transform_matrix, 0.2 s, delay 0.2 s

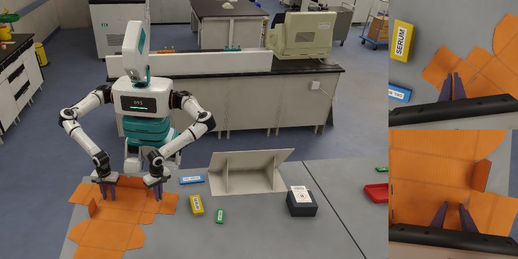R 514 -78 15, 0 0 -100, 1 -100 0, 36. L 509 189 50, 0 -1 -100, 73 -68 0, 7. Base. Camera 1526 520 1164, -83 -12 -55, -15 99 1
right matrix: 1.000 0.013 0.004 0.514 0.013 -1.000 -0.001 -0.078 0.004 0.001 -1.000 0.015; gripper: 0.036
left matrix: 0.683 0.730 0.000 0.509 0.730 -0.683 -0.006 0.189 -0.004 0.004 -1.000 0.050; gripper: 0.007
base: 0.000 0.000 0.000

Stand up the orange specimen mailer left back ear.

right matrix: 1.000 0.014 0.000 0.513 0.014 -1.000 -0.001 -0.078 0.000 0.001 -1.000 0.004
left matrix: 0.993 0.117 0.002 0.590 0.117 -0.993 -0.005 0.207 0.001 0.005 -1.000 0.028; gripper: 0.000
